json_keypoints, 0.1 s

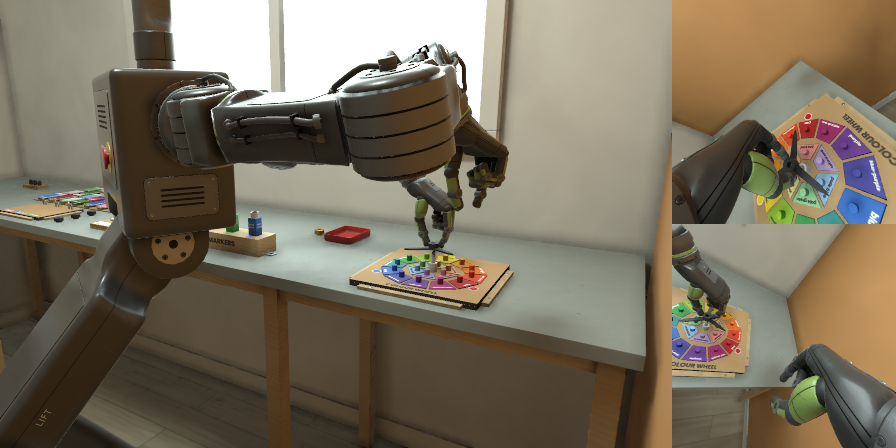R 427 -310 221, 1 0 -100, 100 0 1, 13, tips 15 27 124, 15 67 125, 7 44 74, -10 40 66, -22 39 60. L 559 -84 82, 2 -1 -100, -49 87 -2, 8, tips 15 -30 124, 15 -61 125, 6 -44 68, -10 -42 61, -22 -40 54. Base. Camera -150 -888 372, 48 84 -23, 87 -50 0
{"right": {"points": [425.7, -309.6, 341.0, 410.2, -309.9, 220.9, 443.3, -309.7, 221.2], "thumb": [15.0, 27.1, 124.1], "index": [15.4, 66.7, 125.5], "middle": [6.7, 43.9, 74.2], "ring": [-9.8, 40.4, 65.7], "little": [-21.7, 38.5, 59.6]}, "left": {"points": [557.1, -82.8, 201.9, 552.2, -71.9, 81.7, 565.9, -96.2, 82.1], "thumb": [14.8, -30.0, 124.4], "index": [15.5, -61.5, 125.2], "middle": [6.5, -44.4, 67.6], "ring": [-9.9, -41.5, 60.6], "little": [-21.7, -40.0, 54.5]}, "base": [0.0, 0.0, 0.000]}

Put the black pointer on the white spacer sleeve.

{"right": {"points": [425.7, -309.6, 341.1, 410.2, -309.9, 221.0, 443.1, -309.7, 221.2], "thumb": [15.2, 27.0, 124.1], "index": [15.2, 66.3, 125.1], "middle": [6.6, 44.0, 74.3], "ring": [-9.8, 40.4, 65.5], "little": [-21.3, 38.4, 59.1]}, "left": {"points": [557.6, -82.9, 197.6, 554.6, -75.5, 77.5, 564.5, -92.9, 77.8], "thumb": [14.9, -34.7, 123.4], "index": [15.7, -57.1, 124.5], "middle": [6.4, -44.4, 67.8], "ring": [-9.9, -41.5, 60.7], "little": [-20.9, -40.9, 53.7]}}
